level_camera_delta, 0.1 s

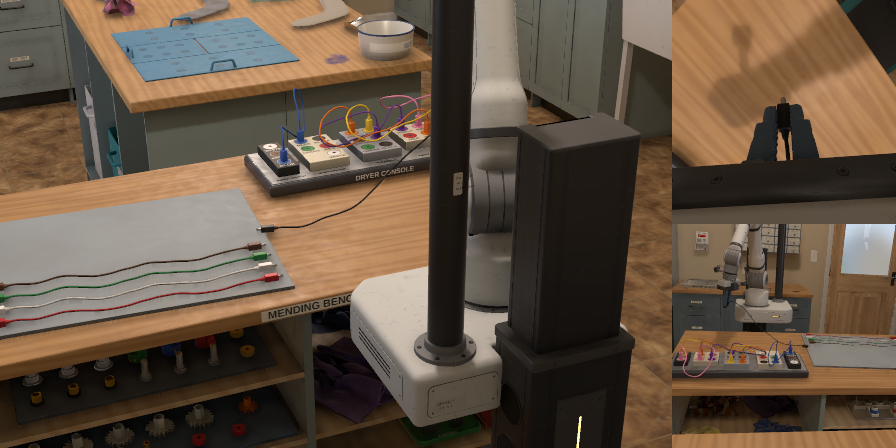R 245 747 1915, 17 98 -6, -26 -1 -97, 11. Base. Camera 937, -1 44 90, 100 2 0

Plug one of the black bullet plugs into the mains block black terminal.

R519500518503507509489
